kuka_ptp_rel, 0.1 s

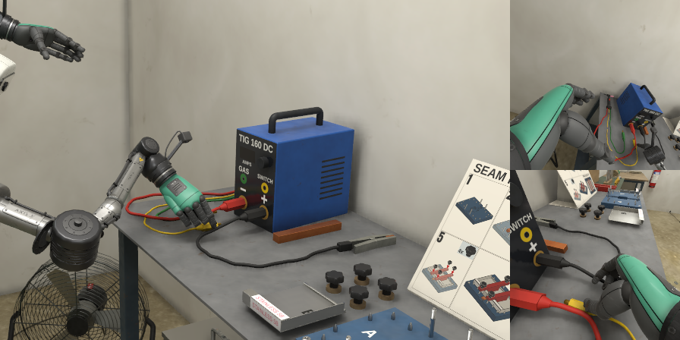R joints 85 38 -58 102 21 -111 130, 673 -225 36, 54 7 -84, 14 -99 1, 17, tips 15 24 125, 15 69 126, 6 43 75, -10 40 66, -21 39 60. L joints 121 75 -29 133 93 -91 115, 410 185 380, 49 -72 -49, -83 -56 -2, 96, tips 15 12 123, 21 -106 124, 4 -106 125, -13 -107 122, -28 -104 102. Torso joints 90. Base. Camera 143 -1715 663, 38 88 -30, 92 -39 4

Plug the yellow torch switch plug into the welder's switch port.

R: PTP_REL {A1 -0.03, A2 -0.93, A3 -0.22, A4 0.00, A5 -0.38, A6 -0.68, A7 0.44}
